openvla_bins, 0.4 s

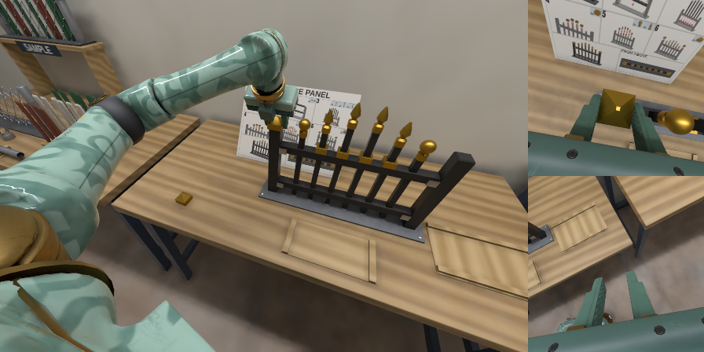R 549 189 32, 29 34 89, 82 40 -42, 28. L 33 -144 556, 17 29 94, 94 24 -25, 39. Base. Head 35 44. Camera 552, 0 -72 -69

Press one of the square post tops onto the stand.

128 128 128 128 128 128 66 127 121 122 128 128 128 68 128 128 128 128 128
